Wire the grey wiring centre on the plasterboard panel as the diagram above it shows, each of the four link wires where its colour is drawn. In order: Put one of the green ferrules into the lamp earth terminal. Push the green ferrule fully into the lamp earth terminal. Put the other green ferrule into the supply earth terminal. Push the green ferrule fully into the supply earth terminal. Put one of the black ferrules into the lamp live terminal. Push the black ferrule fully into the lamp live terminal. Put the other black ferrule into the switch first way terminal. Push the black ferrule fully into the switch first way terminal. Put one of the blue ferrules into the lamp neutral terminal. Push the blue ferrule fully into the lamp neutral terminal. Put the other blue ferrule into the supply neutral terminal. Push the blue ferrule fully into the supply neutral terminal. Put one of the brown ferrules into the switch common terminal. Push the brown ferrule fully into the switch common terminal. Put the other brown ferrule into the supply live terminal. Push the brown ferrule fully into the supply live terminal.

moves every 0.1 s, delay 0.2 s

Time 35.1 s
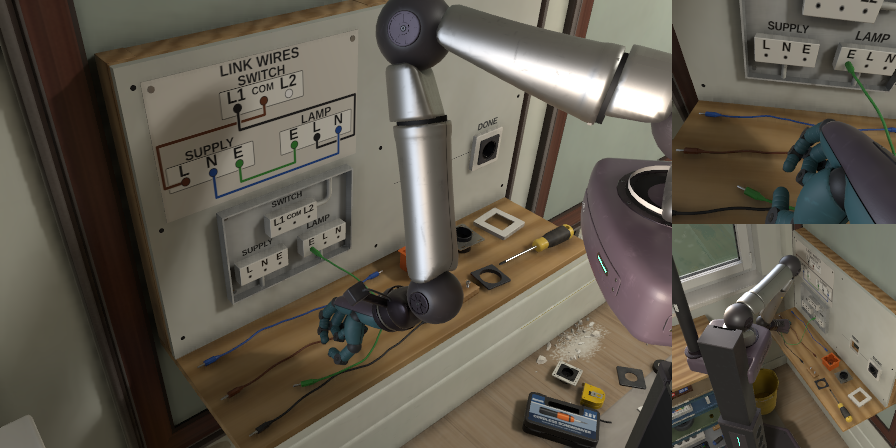C534 R495682425454587481463500593008t517531606i518563608m507543574r490540566l479539559e525559445

R482533493500505500500
R489527497
R495520500
R498514502
R499508502
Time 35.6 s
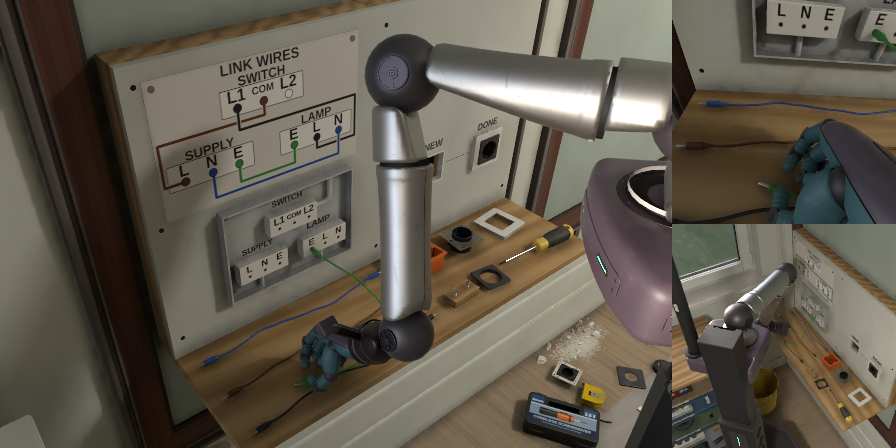C534 R487695423452586485471500596008t517531606i518563608m507543574r490540566l479539559e521573440

hold
hold
hold
Ri499501500
Rt500505500i500495500
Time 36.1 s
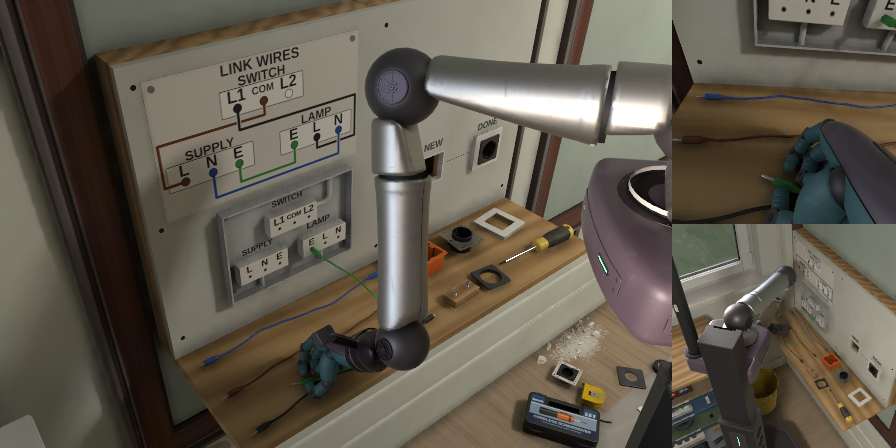C534 R486698423452586485471500596008t518530606i518563608m507543574r490540566l479539559e521575440

hold
hold
Ri500495500
Rt499502500
Rt499497500i500496500
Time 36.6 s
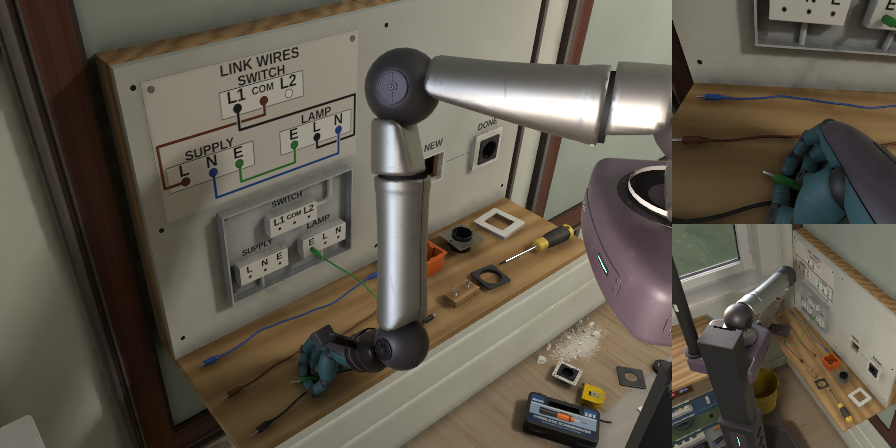C534 R486698423452586485471500596002t518534606i518558607m507543574r490540566l479539559e521575440

Rt499501499i500497499
Rt500508496i501492496m500500498r500500498l500501498
Rt501515493i503488493m500500497r500500497l501500497
Rt501516492i503487492m500500497l501501497
R502496500m500500497r500500497l501501498
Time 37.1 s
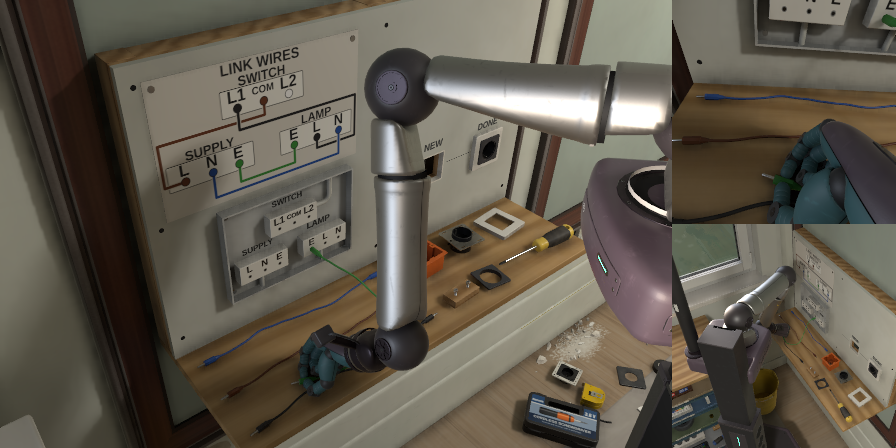C534 R486698423452586485471500596000t518535606i519555607m507543573r490540565l478539558e521575440

R501488500i503486491m500500497r500500497l500500498
R501481501m500500497l500500498
R501477501t501511494i502489493m500500497r500500497l500500498
R502480501t500507497i501493496m500500497l500501498
Rt501507497m500500497r500501497l500501498
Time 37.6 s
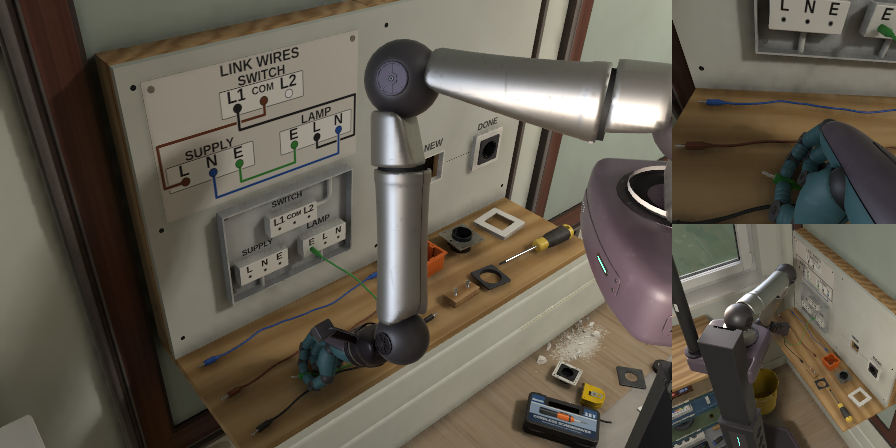C534 R486693423452586485471500596000t518536606i520555608m507543568r490540560l479540554e521570440

Rm500500497l500501498
Rr500501498l500501498
hold
Rm500501499r500501499
hold
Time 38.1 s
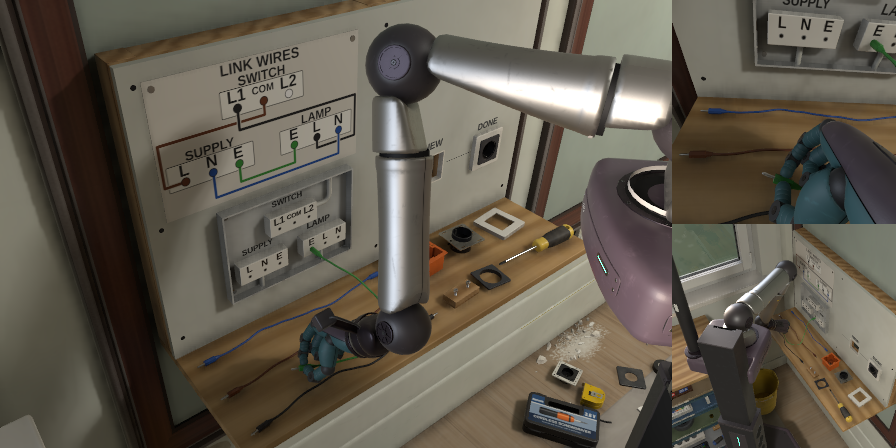C534 R486690423452586485471500596000t517536606i519555608m507543564r490541557l478541551e522567441

hold
Rm500501499r499501499
R502494499500504500500e501498502
R504484497500510500500
R505474497500517500500
R506469497501521500500
R507469499500523500500t500508496i501492495
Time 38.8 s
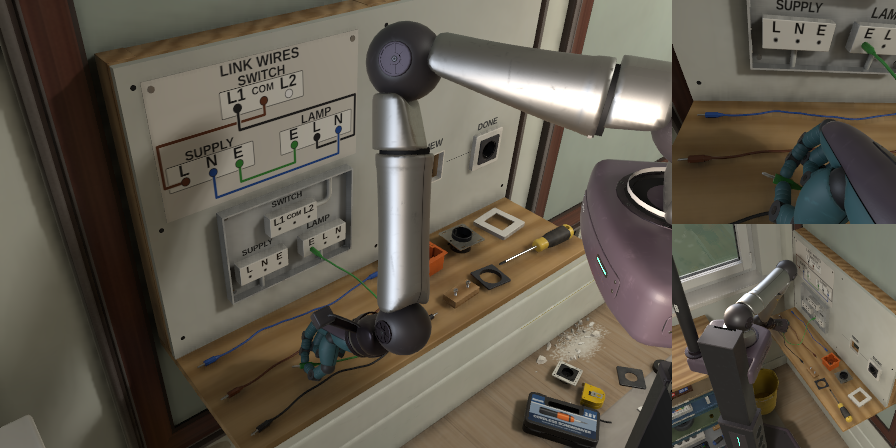C534 R487686423451586490480500598000t517536606i519555608m507545562r490543556l478542551e522565441

R506471502500523500500t500509495i502491494
R506474506500524500500t501511494i503489493
R504477509500524501500t501512493i503488492
R502480512500524501500t501514492i503486491e503495505
R501483515500524500500t500509495i502490494e504497508
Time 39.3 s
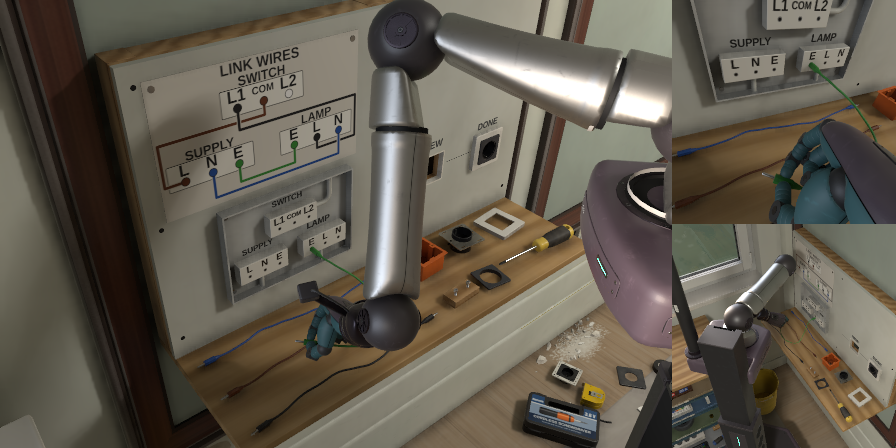C534 R489676424450586505510500599000t517536606i519555608m507545562r490543556l478542551e522560440

R500485519501524500500t500506497i501493496e505498511
R500487520500524500500
R499487521500524501500
R499487521500524501500
R499488522501524500500
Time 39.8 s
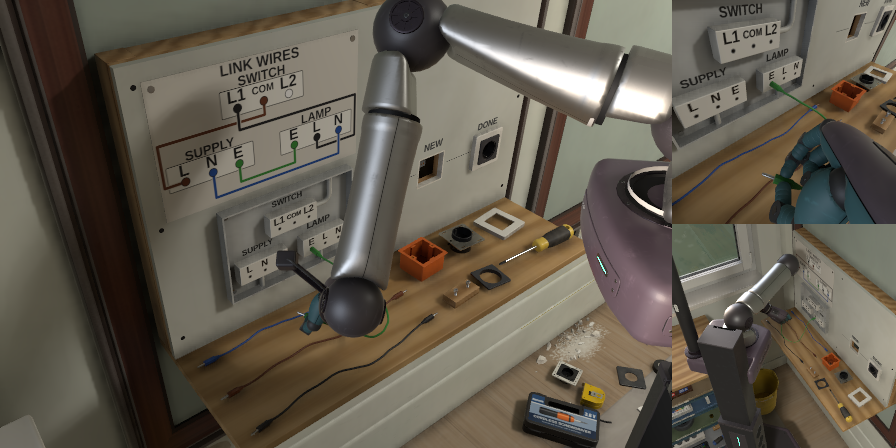C534 R489668433455586524547500588000t517536606i519555608m507545562r490543556l478542551e524558444

R499488522500524500500
R497492524500523500500
R492497528500522501500
R489504530500517500500
R487509528500510500500
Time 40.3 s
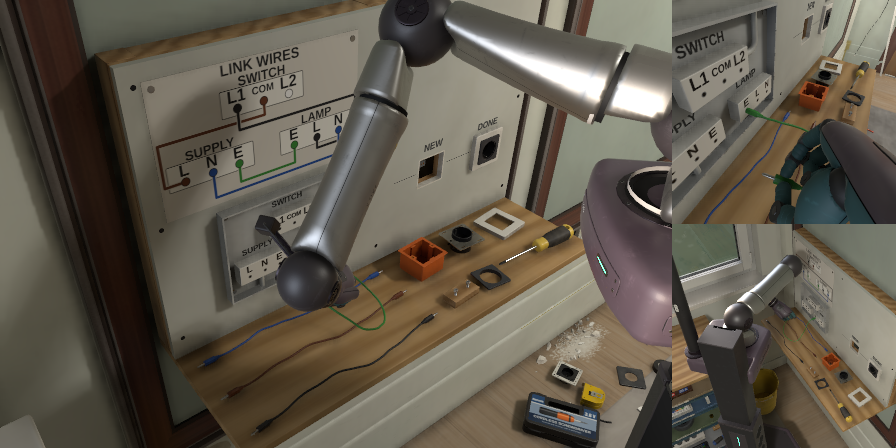C534 R488665443465586538574500567000t517536606i519555608m507545562r490543556l478542551e526558448

R489510521
hold
hold
R500501501
hold
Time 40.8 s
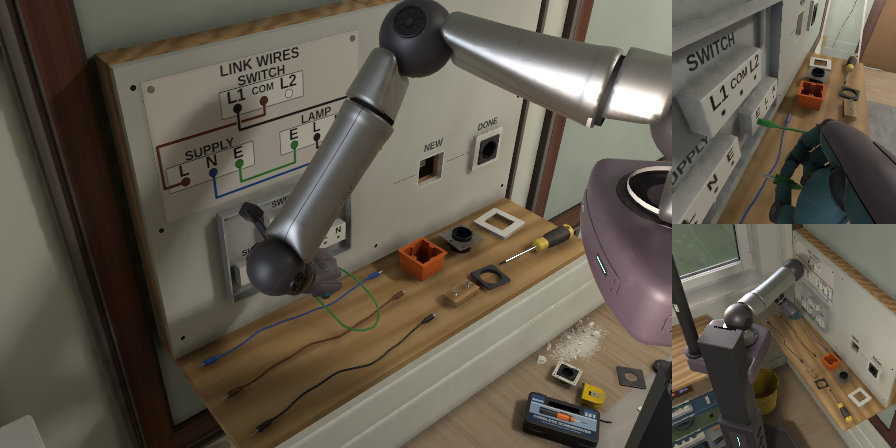C534 R484668451469586541580500561000t517536606i519555608m507545562r490543556l478542551e526562449

R501500500
hold
hold
hold
R502499499500501500500
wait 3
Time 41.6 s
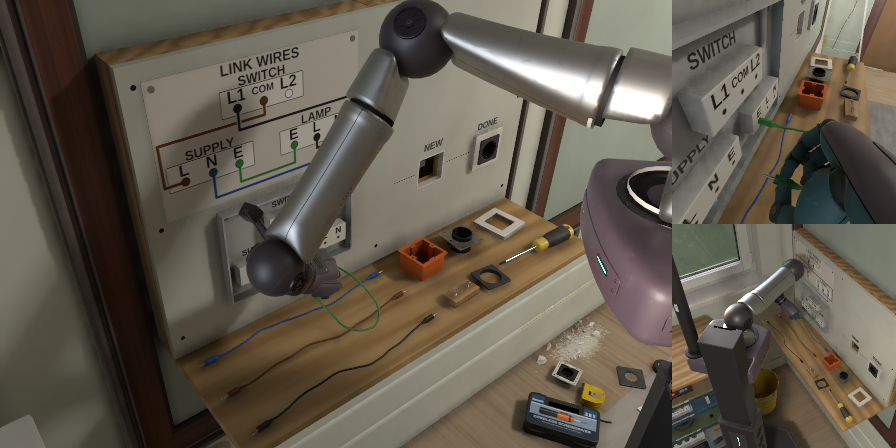C534 R484668451469586541580500561000t517536606i519555608m507545562r490543556l478542551e526562449

R497500506499501500500
R493501512498502499500
R491502516498503499500
R491502516498503498500
R493501512
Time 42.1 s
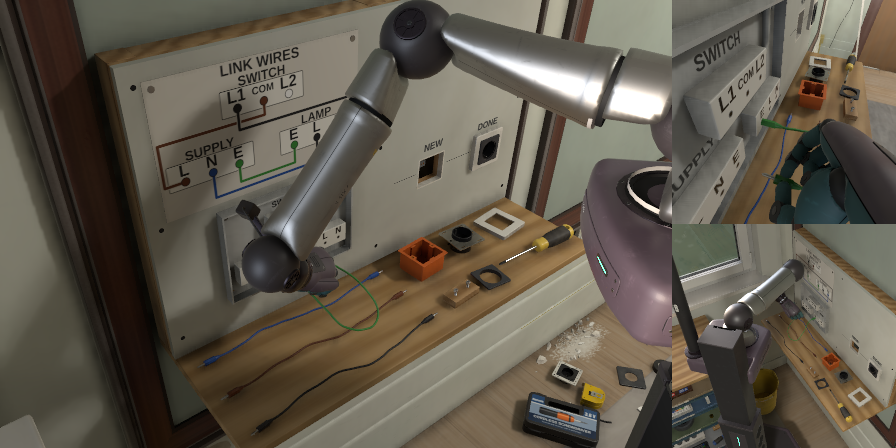C534 R482668453470587540581500559000t517536606i519555608m507545562r490543556l478542551e526563449

R495500509
R496499506t499507496
R497499505
R498498503499500500500
R499497502498500499500
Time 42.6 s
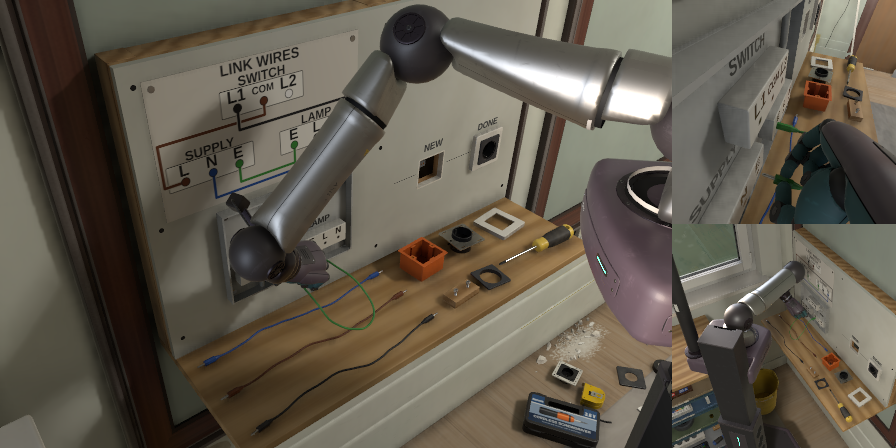C534 R479669457473588540582500557000t516536606i519555608m507545562r490543556l478542551e527564450

R499496501497500498500
R499495501497500498500
R499496501497500498500
R500496501
R501497501498500499500
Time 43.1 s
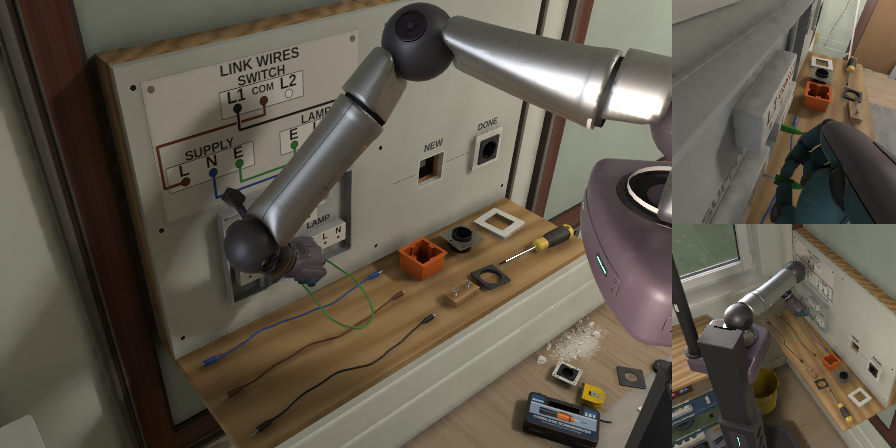C534 R478668458474589537582500557000t516536606i519555608m507545562r490543556l478542551e527564451

R501498500
hold
hold
Rt501510495i502489493m500500501
Rt501513493i503486491
R500499501
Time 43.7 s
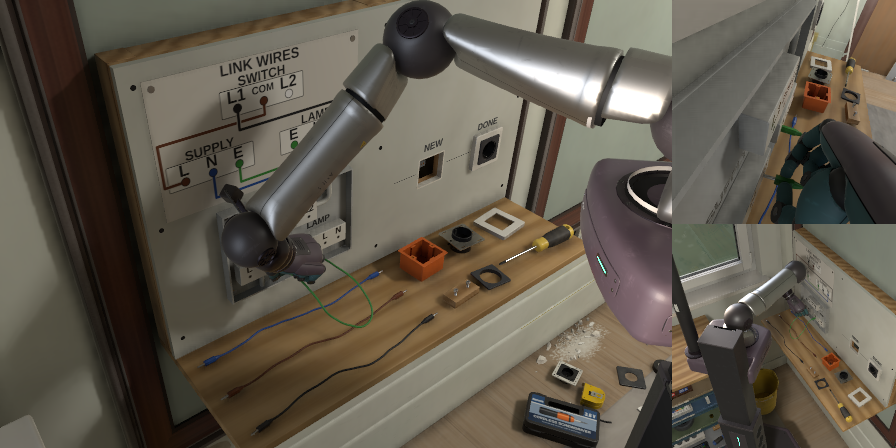C534 R478667458476590535582500557000t516536606i519555608m507545562r490543556l478542551e528563452

R498499502t502517490i501484489
R498499503t502514492i502486490m500500499
R498499504t503515491i503484489
R497499505t503517489i503482486
R497499504t504520487i504479484
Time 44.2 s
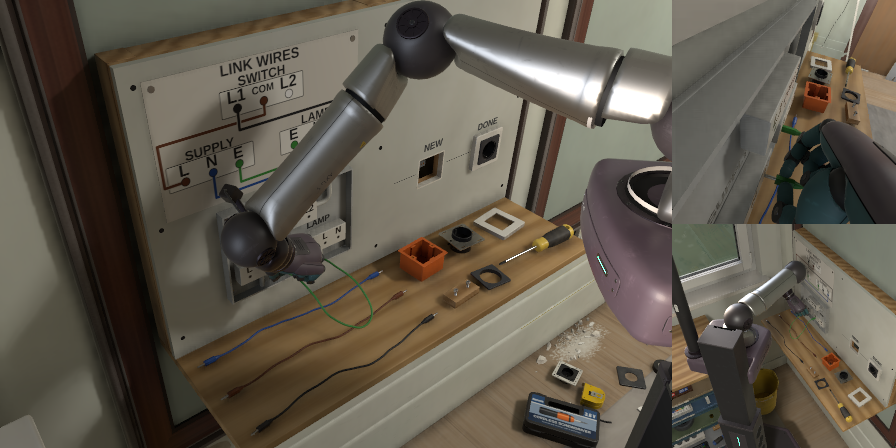C534 R478667459476590535582500557000t515537606i519555608m507545563r490543556l478542551e528564452

R497499505t505523484i505477481
R497499505t505525482i505475479
Rt506527480i507473476
hold
Ri507473475
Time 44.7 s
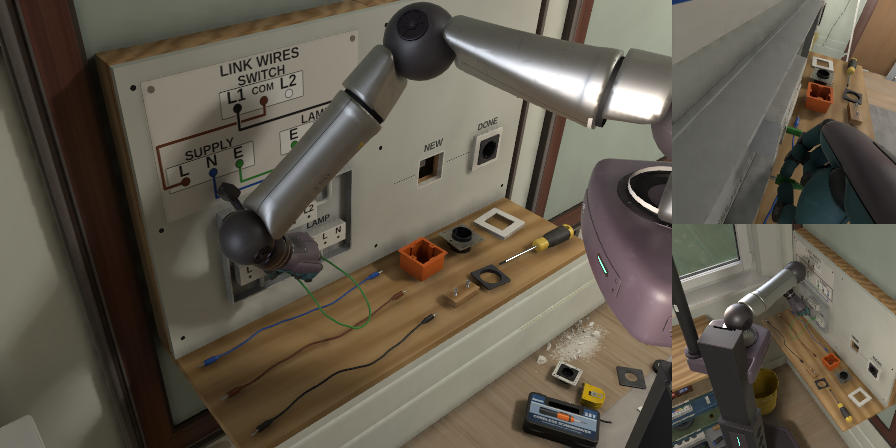C534 R477667459476591535582500557000t515537606i519555609m507545562r490543556l478542551e528564452

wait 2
R501499501t503515491i504484489
R503499498t500499500i500499500
R506499493501498501500t500498500i500502500
R510500489501497501500t500496500i500505500
R512502486501496500500t500495500i499506499m500499503r500499502l500499501
R512503488t501496500m500498507r501497503l501497503
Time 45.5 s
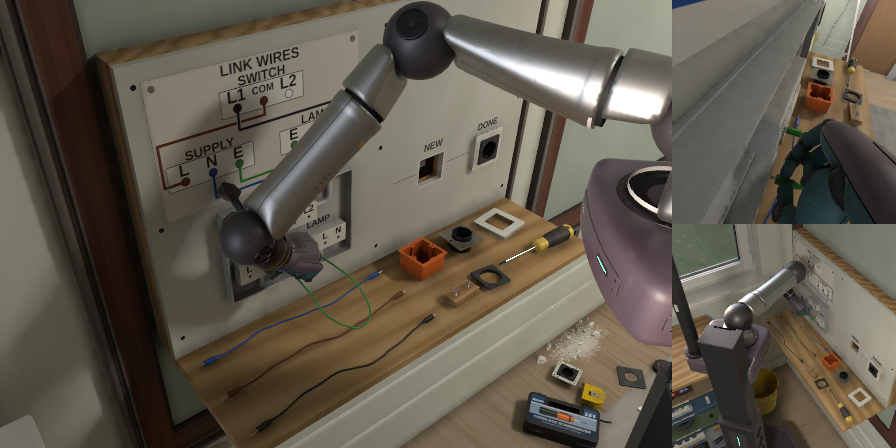C534 R477667459475590535582500557000t515536606i518556609m507545562r490543556l478542551e528563452

R508502492t502499500i500502499m500499509r500498506l501498505
R505501496r500499504
Ri500499500m499500505l500500502
Rt501501500i500499500r500500502l500500502
Rr500500502
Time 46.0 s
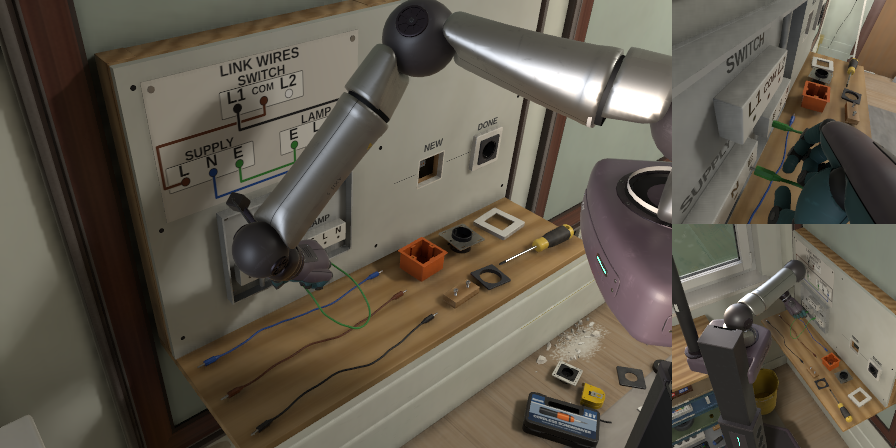C534 R481668455474590535580500560005t516532606i518562608m507543571r490540561l479539555e527562451

Rr500500502
Rt500504500i500495500m500501501r500500503l501500503
R500500501
Ri500495500r500500502
Rt500502500i501494500
R500499501
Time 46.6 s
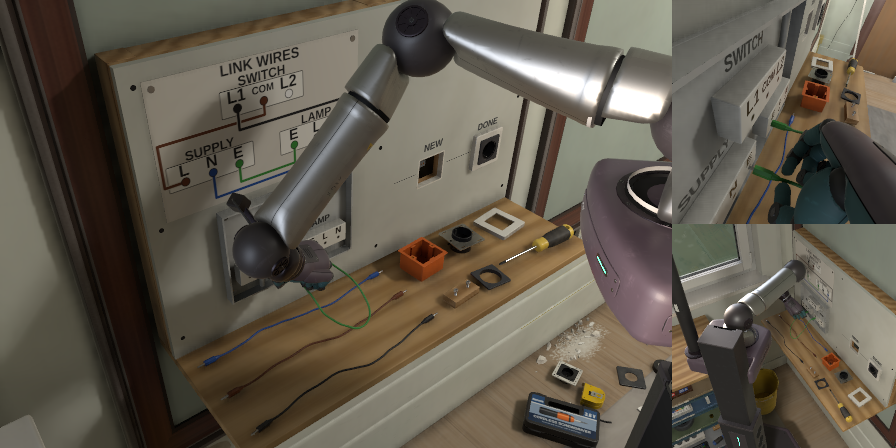C534 R481668455474590535580500560000t517536606i518558608m506543574r490540566l479539560e527563451

R500499501t500502500i501495499
R499499502t500502500i501494498
R498499504t500504500i500499499
R497499505t501503498i501496497
R496498507t502510494i502489493m500500497r500500498l500500498
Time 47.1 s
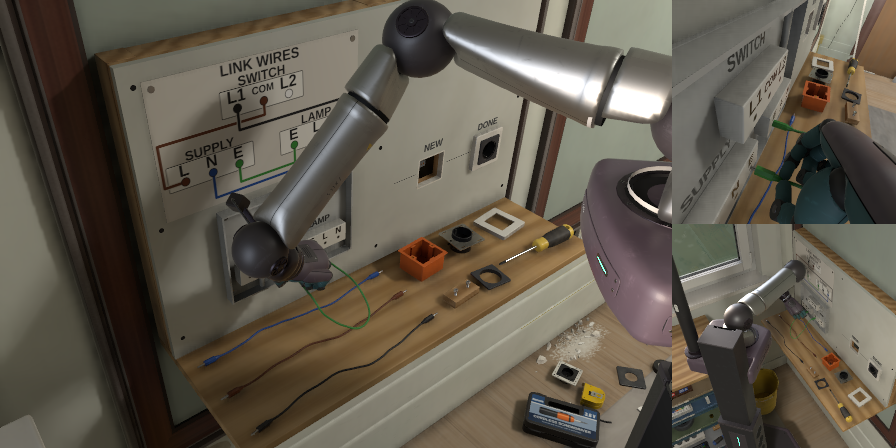C534 R481668455474590535580500560000t517538607i519553609m506544574r490540566l479539560e527563451

R496498508t504516489i504482487r500500497
R495498509t504518489i504482487m500500497l501500497
R494498510m500500497r500500497
R493498512m500500497r500500497l501501497
R492498513m500500497
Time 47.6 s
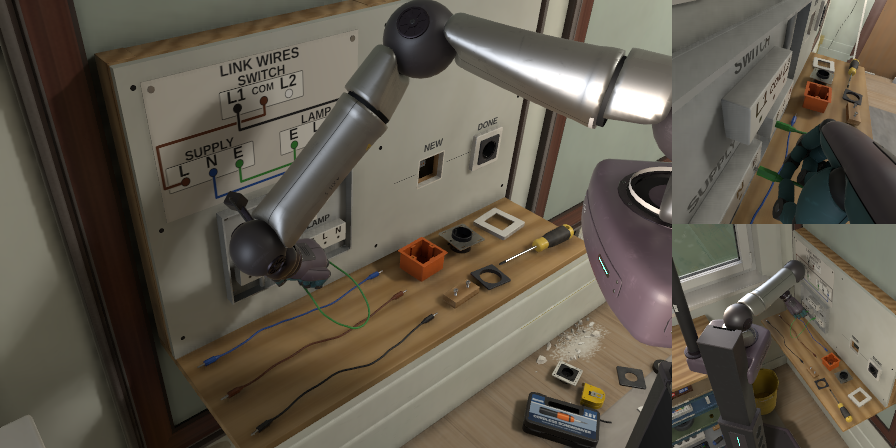C534 R480668456474590535580500560000t515540605i519551607m506544571r490540563l479539558e527563451

R491498514m500500497r500500497l500500498
R491498514m500500497l500500498
R492497511m500500497r500501497l500500498
R493497510
R496498506m500500497r500501498l500501498
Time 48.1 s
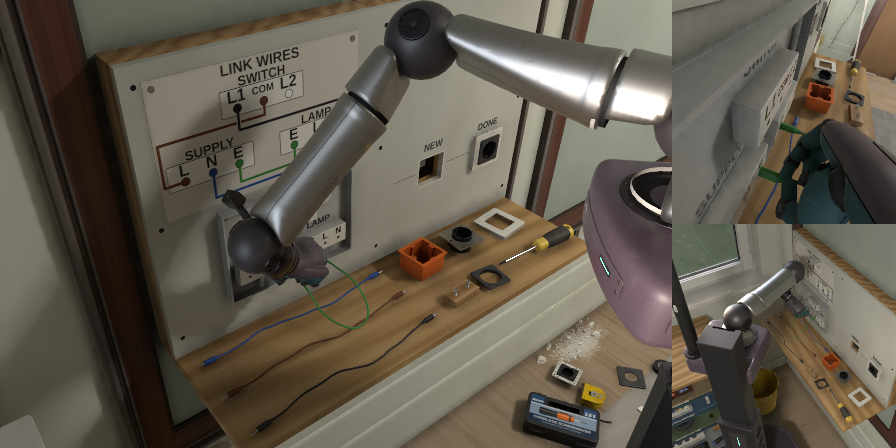C534 R479668457474590535580499560000t513541604i519551607m506544567r490540560l479540554e527563451

R498498503e502501503
R501498500
R502499498m500501499r499501499l500501499
R503499497i504483488
R503499497r500502499
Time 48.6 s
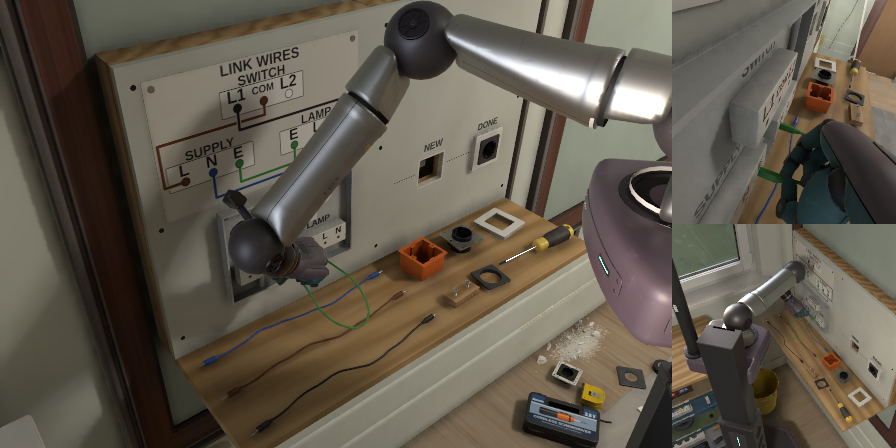C534 R479668457474590535580500560000t514542604i519551607m506544563r490541557l478541552e528564452

hold
Rt505516490i504483488
Rt505517490i504484488
Rt505517489
Ri504483487
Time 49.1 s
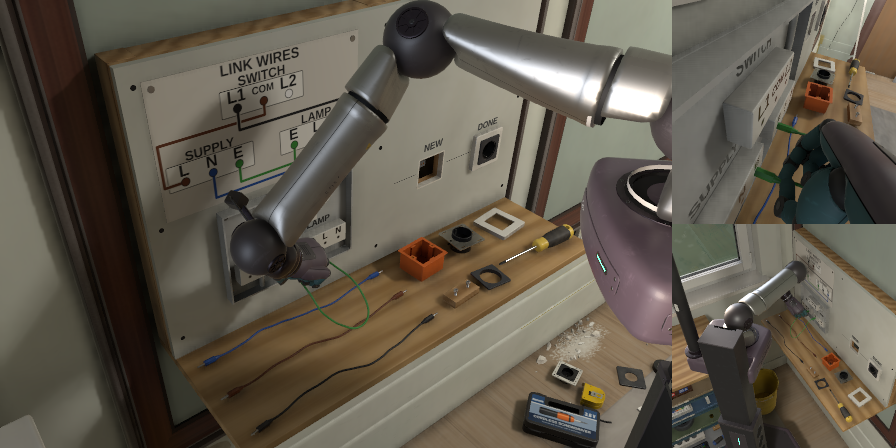C534 R480668457474590535580500560000t515542605i520549607m506545562r490543556l478542551e528563452

hold
Rr499500500
Rt504513491i503488490m500500502r499499501l500500501
Rt503503497i500499496m500497504r500499504l501497503
Rt503493501i499509500m500499509r500499506l501498505
Rt503491502i499511501m500499509r500498508l501498507
Rt503491502i499510502m500501507
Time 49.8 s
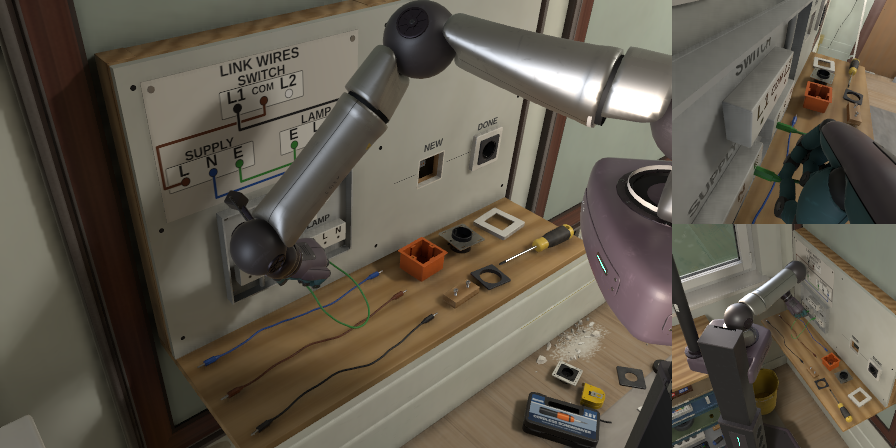C534 R480668456474590535580500560000t515540605i519553606m506543567r490542559l479539554e528563452

Rt501495501m500500502
Rt500499500i500501500m500500502r500500502
Rm500500501l500500501
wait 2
R505490496t499498500i499502500
R509482490
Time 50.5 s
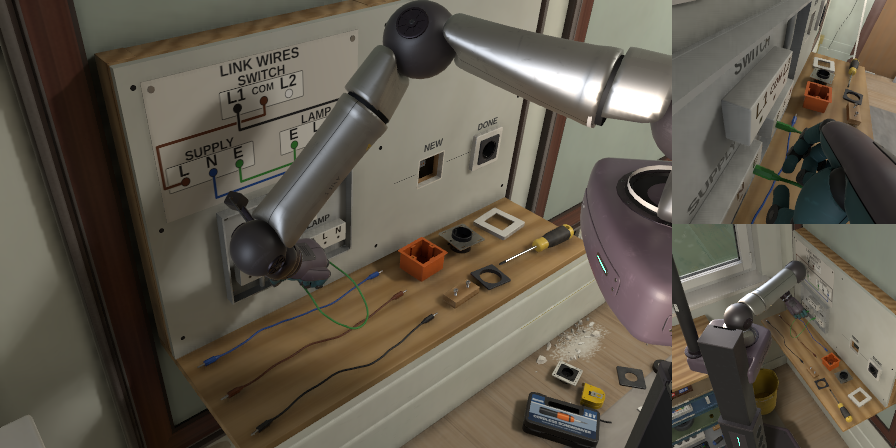C534 R480668456474590535580500560005t518532606i518562608m506543574r490540566l478539560e528563452

R515478479500498501500t500498500
R520481470500495501500
R517489468500489501500
R511497471500483501500
R504505476500479501500
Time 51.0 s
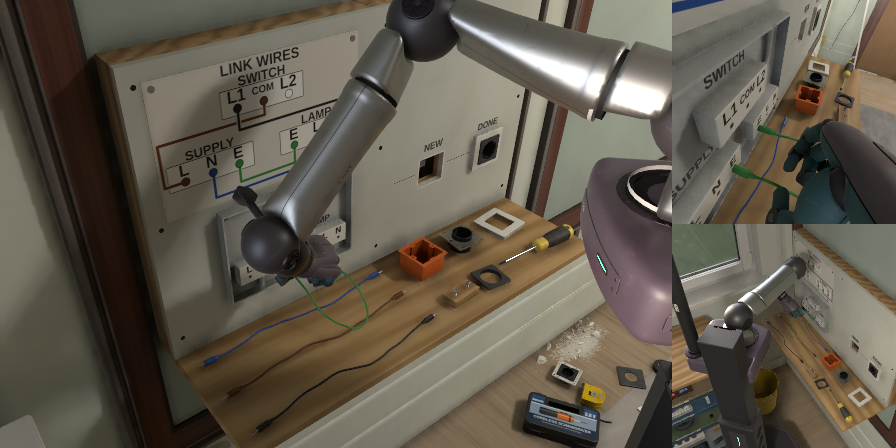C534 R485662449472590534578500563008t517530606i518564608m506543574r490540566l478539560e529558452

R500508479500477501500
R498510481500476501500
R498510482500476501500
R498510482500476501500e497501495
R498510481500476501500
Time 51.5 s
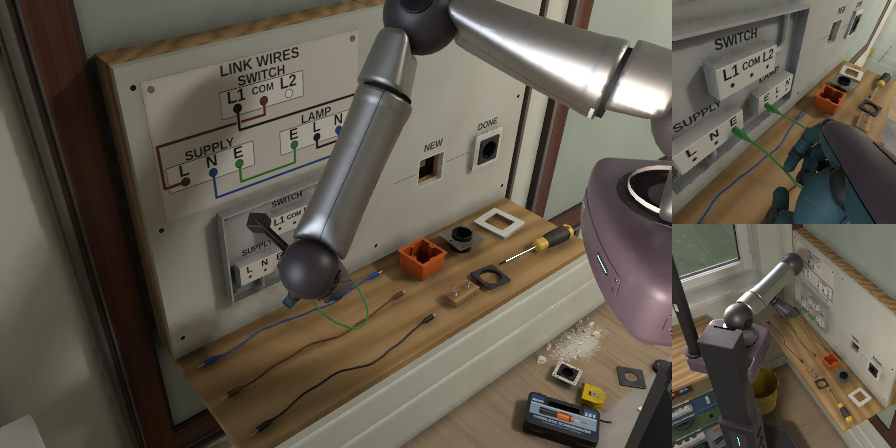C534 R485664439462589524555501584008t518530606i518564608m506543574r490540566l478539560e527554449

R498510481500476501500
R498510482500476501500
R498510482500475501500
R498510482500475501500
R497510482500476501500
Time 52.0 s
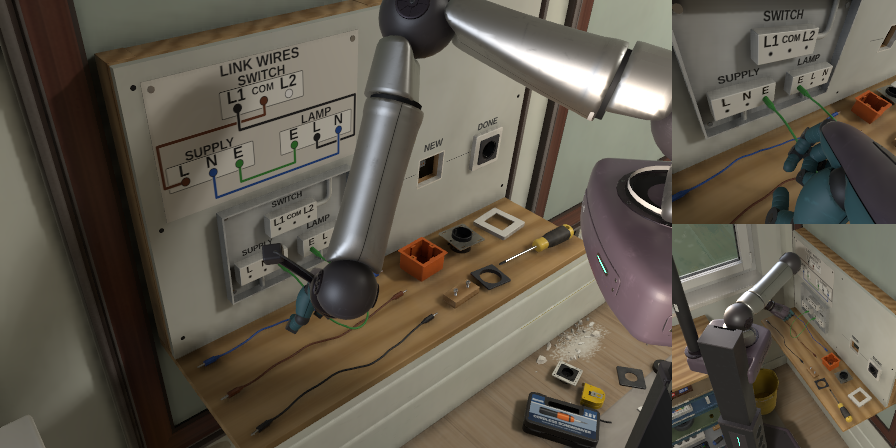C534 R483669430454588508519501598008t518530606i518564608m506543574r490540566l478539560e525554445

R497510482500476501500
R497510482500476501500e499504500
R497510482499476501500
R497510482500476501500
R497510482500476502500
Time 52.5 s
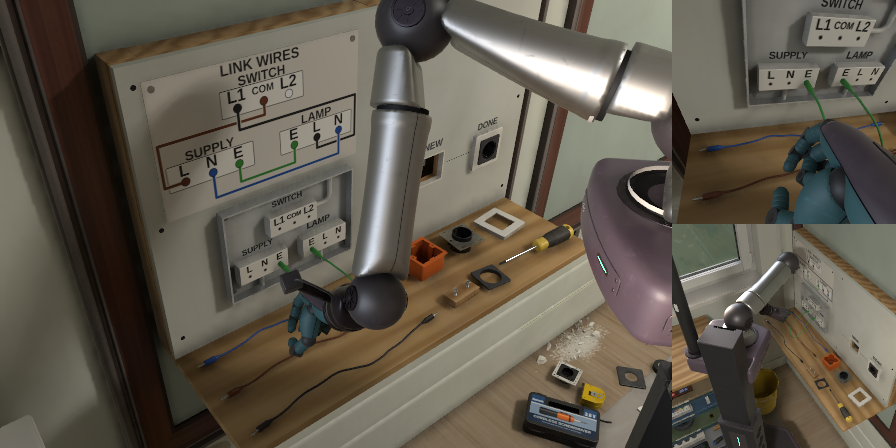C534 R481673422453588493487501599008t518530606i518564608m506543574r490540566l478539560e524555444

R496510482500476502500
R496510482500476501500
R496510482500476501500
R497510482500476501500
R497509483500477501500
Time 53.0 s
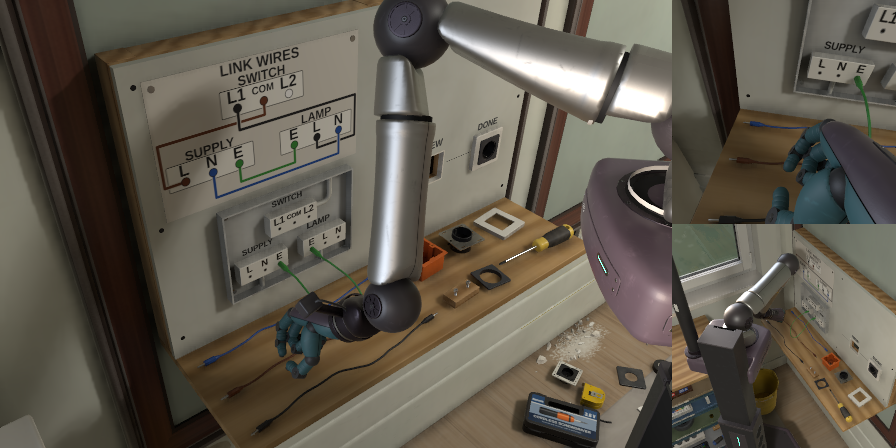C534 R479677414457587477454501589008t518530606i518564608m506543574r490540566l478539560e524557443

R497508485500479501500
R498505490500486501500
hold
hold
hold
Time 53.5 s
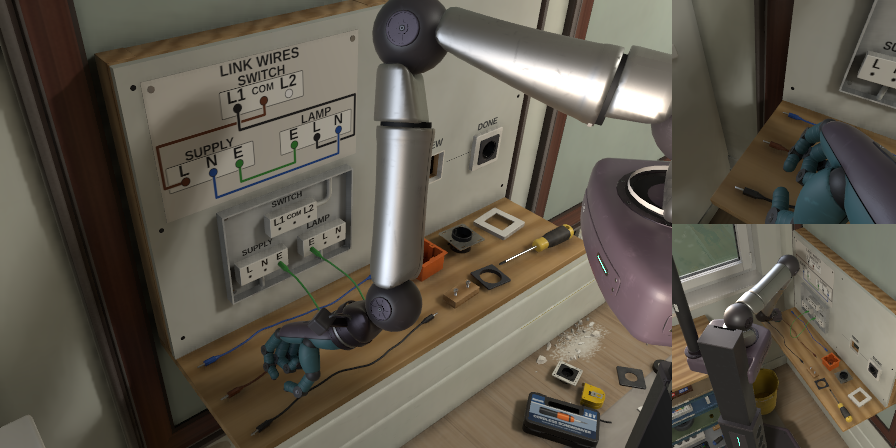C534 R478681407464587466431500572008t518530606i518564608m506543574r490540566l478539560e524559444

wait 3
R500500501
hold
hold
R501499500
hold
hold
R497506496
R492515492
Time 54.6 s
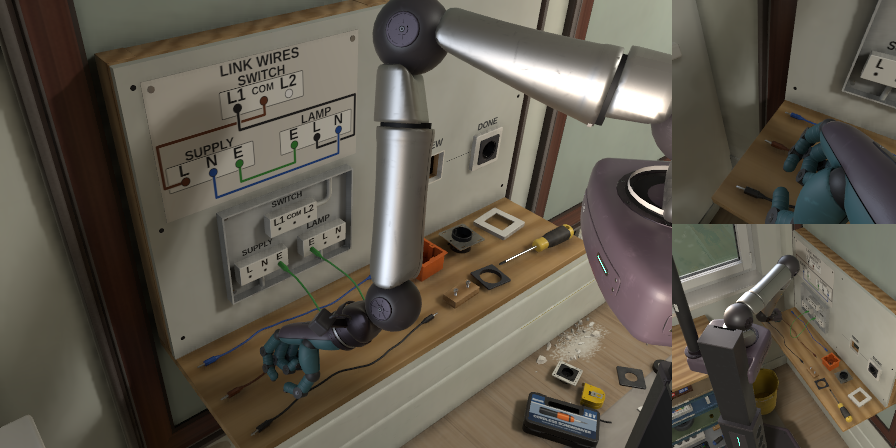C534 R478681407464587465430500572008t518530606i518564608m506543574r490540566l478539560e524559444

R487525486499501500500
R484531483
R486531485500502500500
R491529489
R495523494
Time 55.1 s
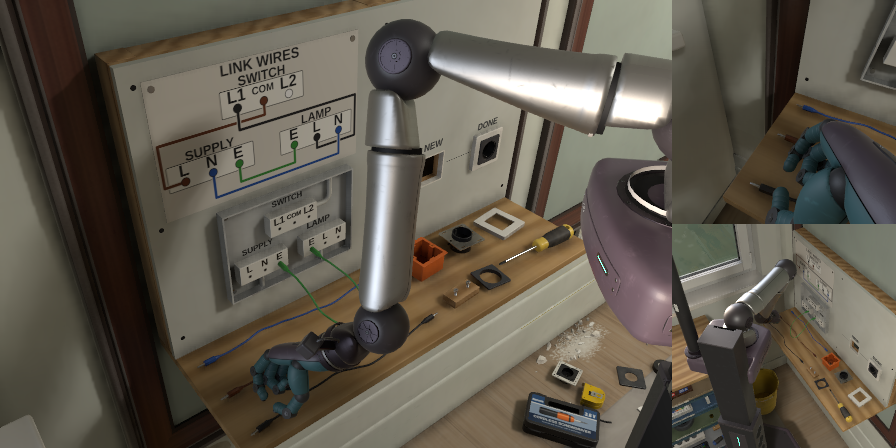C534 R473690402464586465431500572008t518530606i518564608m506543574r490540566l478539560e521566440

R498519497
R499511499
hold
hold
hold
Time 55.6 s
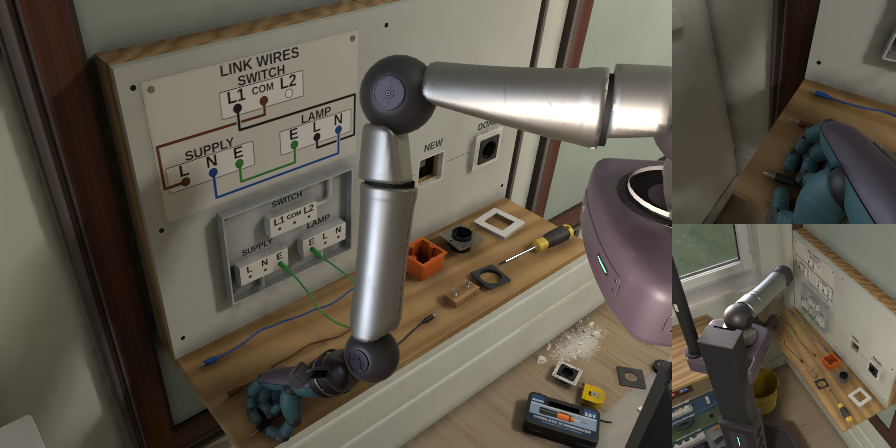C534 R471698400463587466432500573008t518530606i518563608m506543574r490540566l478539560e520576435

Rt500505500i501495500
hold
hold
Ri500495500
hold
Rt499497500i500496500
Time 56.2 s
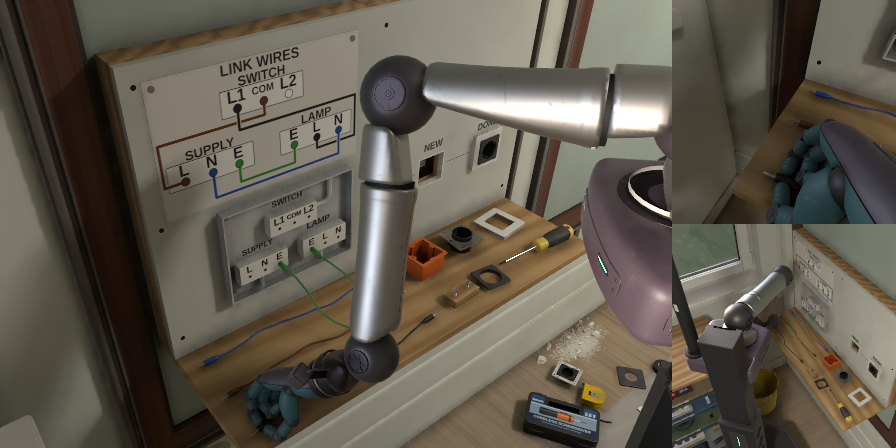C534 R471698400464587466432500573001t518535606i519559607m506543574r490540566l478539560e520576435

Rt500501499i501498499
R502501500t500507496i501494496m500500497r500500497l501501498
Rt501514493i502490493e502502505
Rt501513493i502489493m500500497r500500497l501500497
R501496501t501514493i502487493m500500497r500500497l501500497
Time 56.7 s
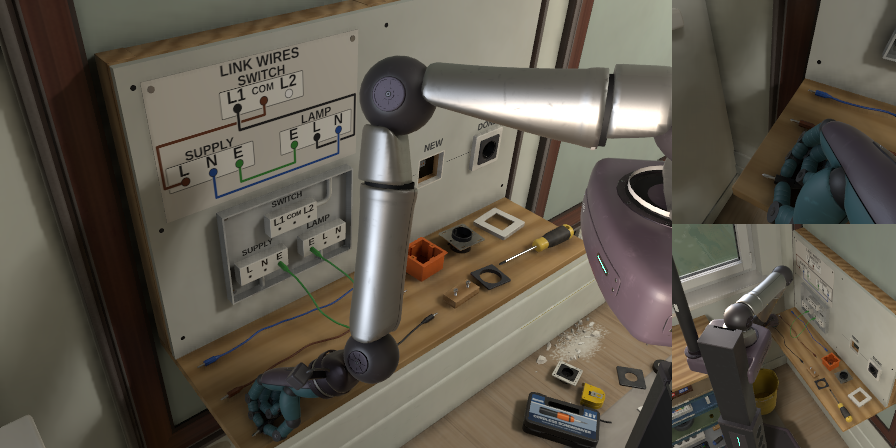C534 R471698400464587466432500573000t518535605i519555607m506543573r490540565l479539559e520576435

R501488500t501514493m500500497r500500497
R500480500t501512494i501488493m500500497r500500497l500500498
R501476500t501508496i500492495m500500497r500500497l500500498
R501480501t501506497i499494496m500500497l500500498
Ri499494497m500500497r500501497l500501498
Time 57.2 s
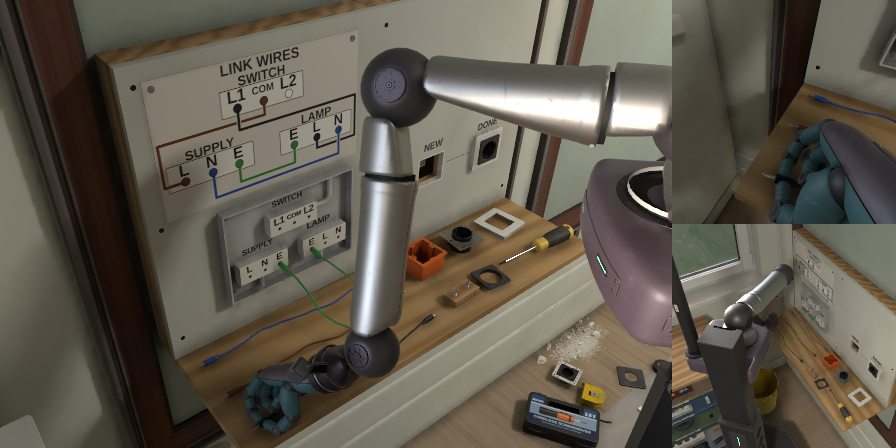C534 R471694400464587466432500573000t518536606i521555608m507543568r490540560l479539555e520574437

R501495500m500500497l500501498
Rm500501498
hold
Rm500501499r500501499l500501499
hold
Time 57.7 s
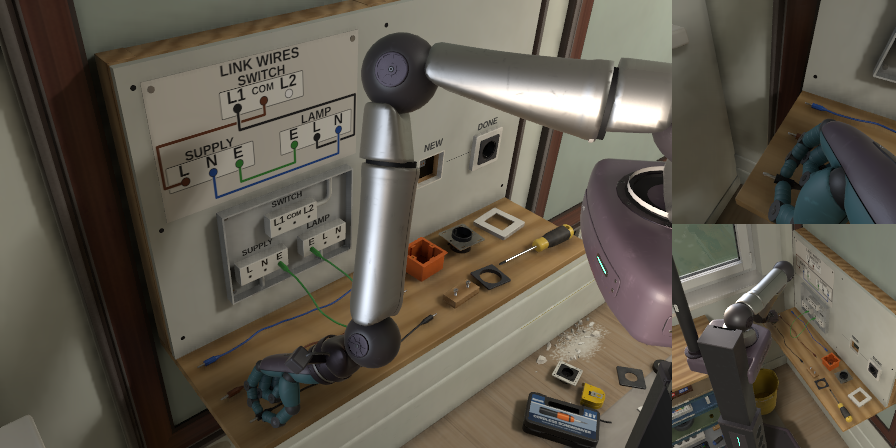C534 R471691400464587466432500573000t518536606i519555608m507544564r490541557l478541552e520569437

R501499501
Rr499502499
hold
R501497500
R498488498501501502500
R494476496502502504500
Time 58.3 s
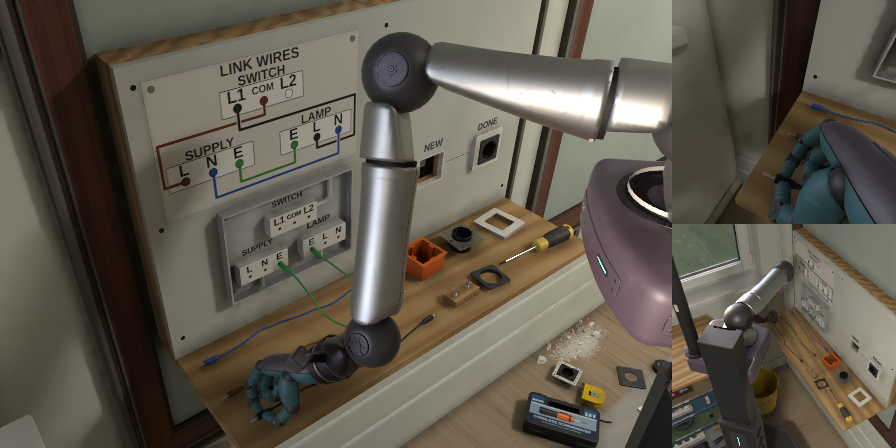C534 R471690400464587466432500573000t518536606i519555608m507545563r490543556l478542551e520569437

R489460493503503506500
R486447491504504508500
R484438490505504510500
R483435489505504510500
R483434490506504510500t502507496i502493495
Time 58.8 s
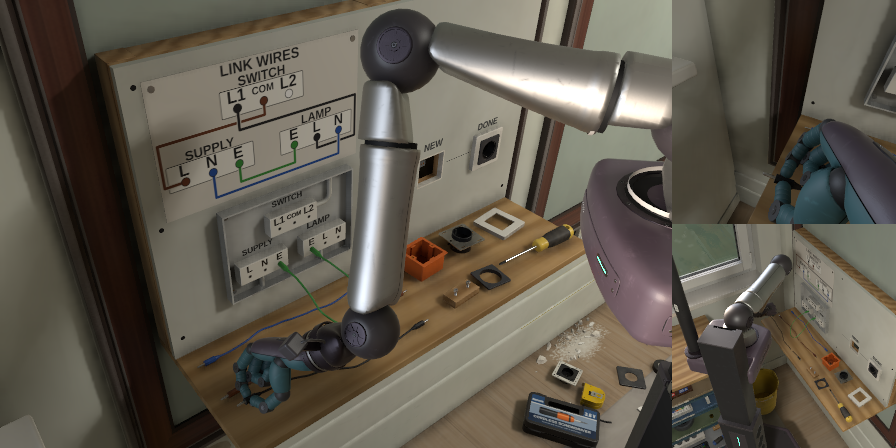C534 R466677398456585471435492575000t518536606i519555608m507545563r490543556l478542551e520561435

R482433491507503510500t502509496i502491495e506460487
R482433493509503511500t501506497i501494496
R483433494510502511500
R483433495511501510500i501493496
R483433496512501510500i501494497
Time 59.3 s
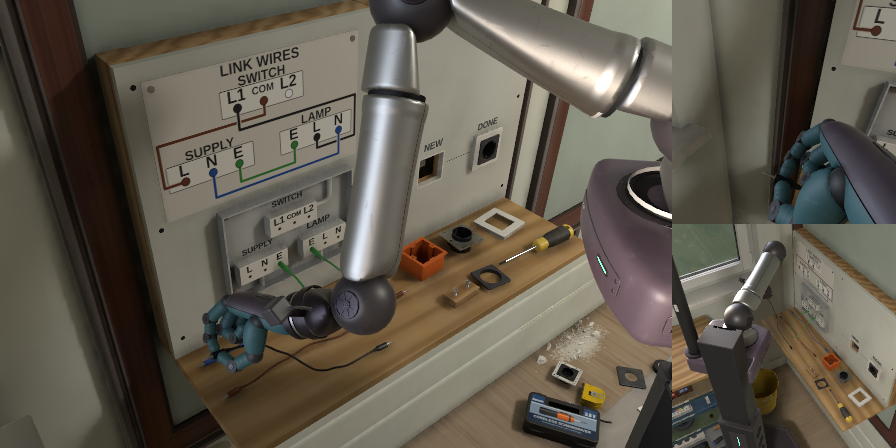C534 R458649395443580482441475577000t518536606i519555608m507545563r490543556l478542551e521544429

R484434497512500510500
R485437499511500509500e515467490
R489445500508500507500
R493454502
R496463503502500502500
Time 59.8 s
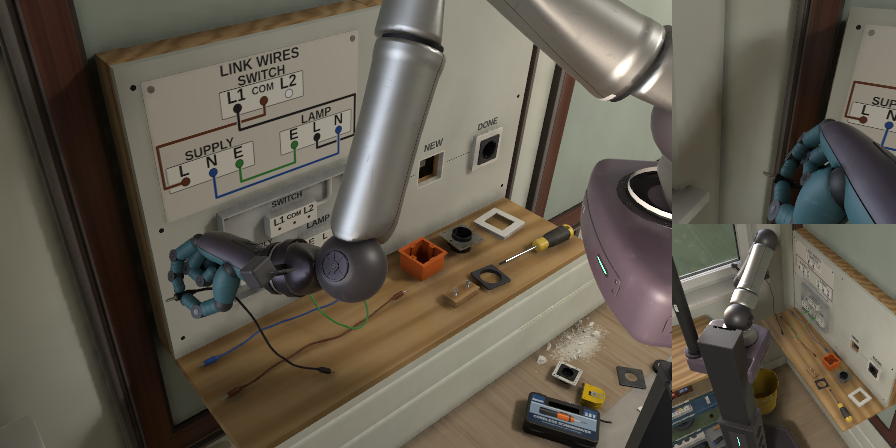C534 R450619393432573496446454571000t518536606i519555608m507545563r490543556l478542551e528525422

R499470503
R502475505500501500500
R507481508499503500500
R517497515498507499500
R529515523496512498500
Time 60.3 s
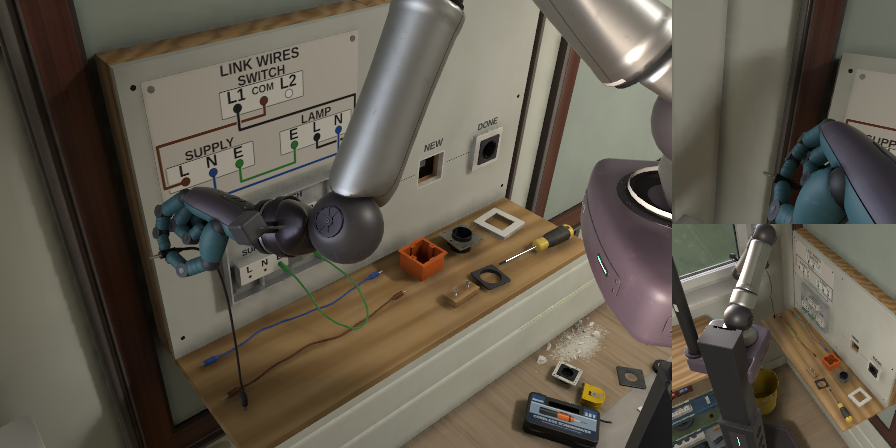C534 R449607395431572497447452570000t518536606i519555608m507545563r490543556l478542551e533517422

R539529529495516497500
R544533533494519497500
R547532535493521498500i502493496
R548529535492522498500t501508496i502492495e493515514
R549526535492523498500t501510495i502491494e495514516
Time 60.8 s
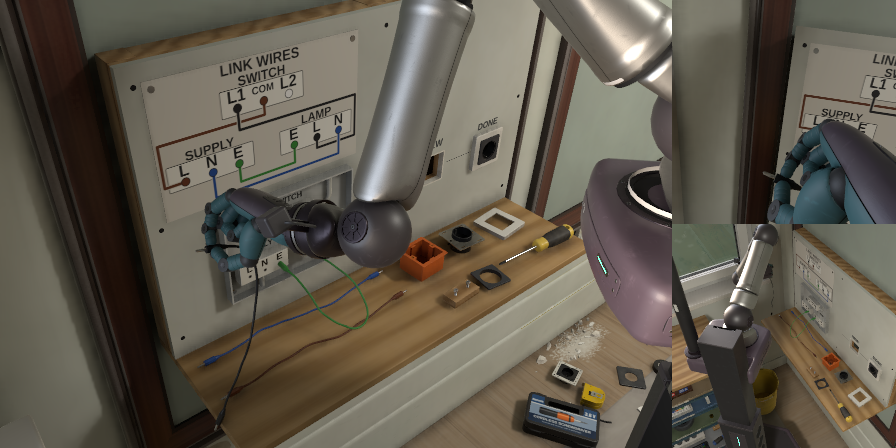C534 R464617406434574507463459584000t518536606i519555608m507545563r490543556l478542551e533518425

R548525535493523498500t501511495i501489493e495515517
R548524536493523498500t502513493i501488491
R548524536493523498500t502514492i501486490
R548524535492523498500
R546525535492523498500t502513494i502487492
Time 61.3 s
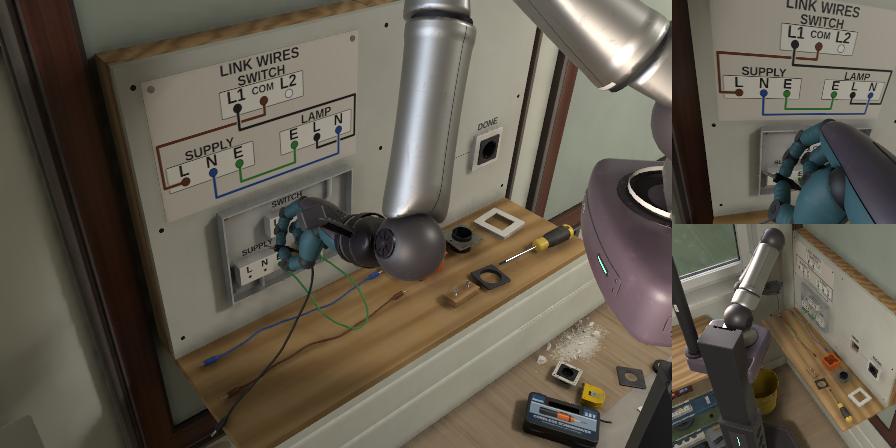C534 R482626420439577518489469594000t518536606i520555608m507545563r490543556l478542551e531523430

R540525533491522499500t502514493i503486491
R533525531491522501500t501509496i502490494
R524524529490521502500t500505498i501493496
R518524527489521503500
R512524526488520504500e509516530
